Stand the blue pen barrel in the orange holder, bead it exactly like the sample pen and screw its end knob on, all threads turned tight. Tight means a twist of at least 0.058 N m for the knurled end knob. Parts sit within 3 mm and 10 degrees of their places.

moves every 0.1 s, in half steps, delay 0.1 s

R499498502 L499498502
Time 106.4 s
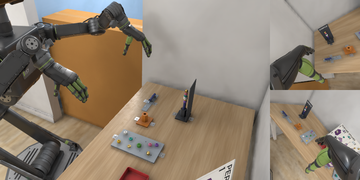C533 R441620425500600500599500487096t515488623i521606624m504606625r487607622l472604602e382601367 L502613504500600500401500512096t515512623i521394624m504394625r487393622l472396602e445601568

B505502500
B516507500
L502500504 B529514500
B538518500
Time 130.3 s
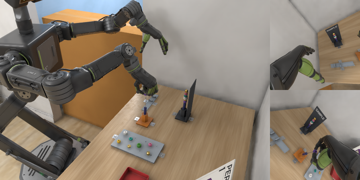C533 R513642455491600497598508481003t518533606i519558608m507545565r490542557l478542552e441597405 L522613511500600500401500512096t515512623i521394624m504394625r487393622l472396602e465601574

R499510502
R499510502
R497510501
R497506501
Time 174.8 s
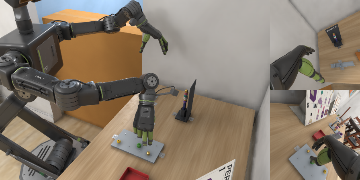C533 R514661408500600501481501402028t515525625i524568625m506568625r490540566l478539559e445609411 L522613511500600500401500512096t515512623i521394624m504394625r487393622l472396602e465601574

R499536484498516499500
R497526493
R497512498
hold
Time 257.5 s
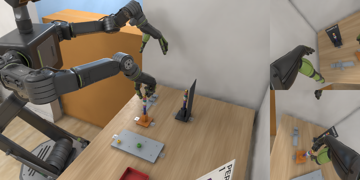C533 R511641455501600500586499552018t515530625i524563625m507564626r490540566l478539560e432590395 L522613511500600500401500512096t515512623i521394624m504394625r487393622l472396602e465601574

hold
hold
hold
Rt500506500i500496500m500494500
hold
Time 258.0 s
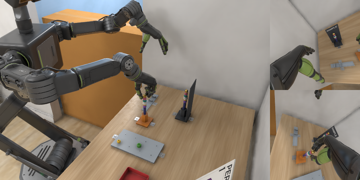C533 R511641455501600500586499552018t515530625i524563625m507564626r490540566l478539560e432590395 L522613511500600500401500512096t515512623i521394624m504394625r487393622l472396602e465601574

Rt500506500i500496500m500494500
Rt500506500i500495500m500494500
Rt500501500i500499500m500494500
Ri500501500m500496500
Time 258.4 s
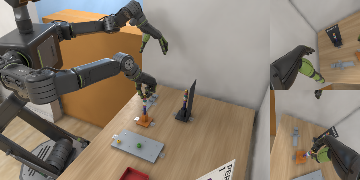C533 R511641455501600500586499552008t515535625i524560626m507557626r490540566l478539560e432590395 L522613511500600500401500512096t515512623i521394624m504394625r487393622l472396602e465601574

Rt501510497i499496499m499497498
Rt502517494i499492498m499494496r500500497l501500497
Rt501515495
Rt501515495i498490496r500500497
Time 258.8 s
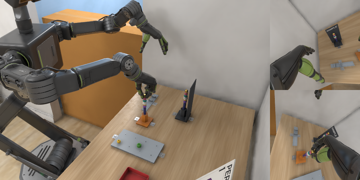C533 R512641455501600500586499552004t515538624i524560626m506553625r490540565l479539559e432590395 L522613511500600500401500512096t515512623i521394624m504394625r487393622l472396602e465601574

Rt502513495i497489496m500499499r500500497l501501497
Rt502514495i497488495
Ri497487496m500500501r500500497
Rr500500497l500500498
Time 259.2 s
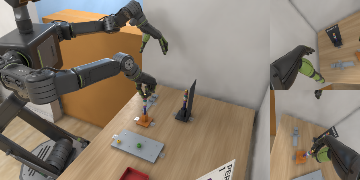C533 R512641455501600500586499552000t514539624i524560626m506550623r491540561l479540555e432590395 L522613511500600500401500512096t515512623i521394624m504394625r487393622l472396602e465601574

hold
Rt503515495i497487495r499501498l500500498
hold
R497498501500514500500t503516494i497486494r499501498l500501499
R499500502499546502500r500501499l500501499
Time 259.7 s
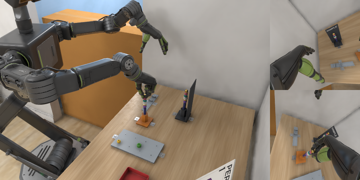C533 R512641455501600500586499552000t514539624i524560626m506549623r490540558l479540552e432590395 L522613511500600500401500512096t515512623i521394624m504394625r487393622l472396602e465601574

R498500503499570502500t503517493
R497500505500584500500t503518493i497485495r500502499l500501499
R498500503500594500500t504520492i497484494
R501500503500598500500i496483494
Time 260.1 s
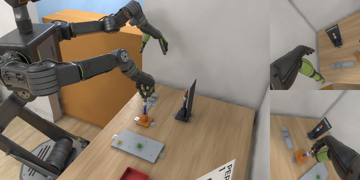C533 R511641456500600500600500509000t514540624i524560626m506549623r490541557l478541551e434584399 L522613511500600500401500512096t515512623i521394624m504394625r487393622l472396602e465601574

R501498503500600500500i496483493m500499500
R498500503500600500500t505519492
R497500505498600499500
R495500507498600499500
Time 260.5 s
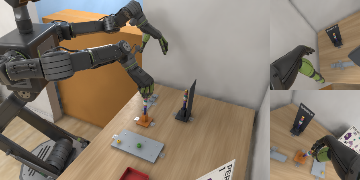C533 R512641456501600501580500440000t513540624i524560626m506549623r490543556l478542551e442580413 L522613511500600500401500512096t515512623i521394624m504394625r487393622l472396602e465601574

R495502507500600500500t506519492m500501500
R495502507500600500500
R497502505500598500500
R496500502502588501500
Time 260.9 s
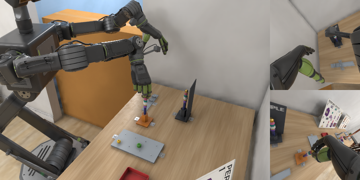C533 R512641457501600499519499402000t513541624i524560626m506549623r490543556l478542551e449584433 L522613511500600500401500512096t515512623i521394624m504394625r487393622l472396602e465601574

R497502501502578501500
R496502499502564501500e506520587
R496500499501538498500m501501502
R497498501501512498500
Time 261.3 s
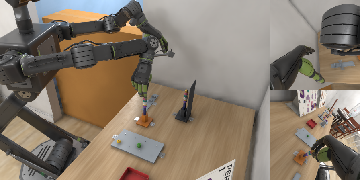C533 R512642457500600499461499408000t513541624i524560626m506549623r490543556l478542551e452589450 L522613511500600500401500512096t515512623i521394624m504394625r487393622l472396602e465601574

R497500498t506515494i497485494m501503502
hold
Rt506517494i496482493
Rt504513495i496486495m500502501
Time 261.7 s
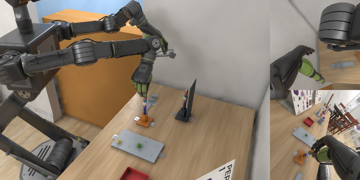C533 R512641457500600499456499410000t514540624i525560626m506549624r490543556l478542551e452590453 L522613511500600500401500512096t515512623i521394624m504394625r487393622l472396602e465601575

Rt501504499i499496499m500501500
Rt500499500i500501500
Rt500497500i500503500m500504501
Rt500495500i500505500m500507501
Rt501491500i499506499m500515501r500498503l500499501
Rm500514501r500498506l501498505
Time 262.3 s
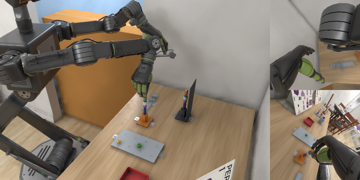C533 R512642457500600499457499410005t514537624i525564626m506552624r490543556l478542551e452590453 L522613511500600500401500512096t515512623i521394624m504394625r487393622l472396602e465601574

Rt501495500i499499499m500507501r500499504l500498504
Ri499496500r500500503l501498504
Rr500500502l501498503
Rl501499503
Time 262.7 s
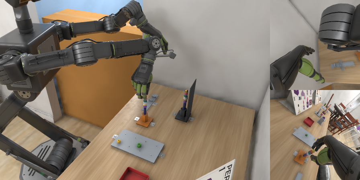C533 R512642457500600499457499410019t515530624i524565625m506564625r490541561l478539555e452590453 L522613511500600500401500512096t515512623i521394624m504394625r487393622l472396602e465601574

Rr500500502
Rr500500502
Rr500500502l500501501
Rr500500502
Rl500501501
R495498497l500500501
